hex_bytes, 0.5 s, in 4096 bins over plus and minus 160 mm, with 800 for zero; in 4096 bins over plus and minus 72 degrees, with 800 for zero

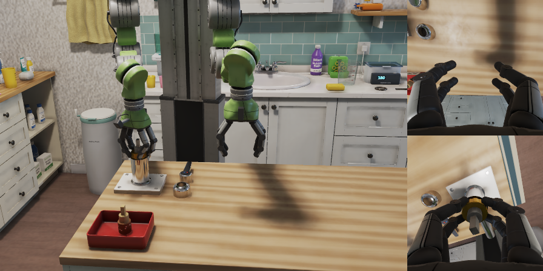R -218 514 1198, 0 100 0, -88 0 48, 22, tips 20 -19 145, 18 19 145, -18 24 146, -18 -25 146. L 95 444 1046, 0 100 0, 99 0 -11, 70, tips 19 43 147, 18 -43 147, -18 -43 147, -18 43 146. Base. Camera 633, -1 36 93, 100 2 0

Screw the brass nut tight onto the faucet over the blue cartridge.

8047FD8017F77F5E51F0F7FE7E180C80081D80E80082080D8007DE80B8037FD7FE800800800714800800800800800800800800800800800800800800800
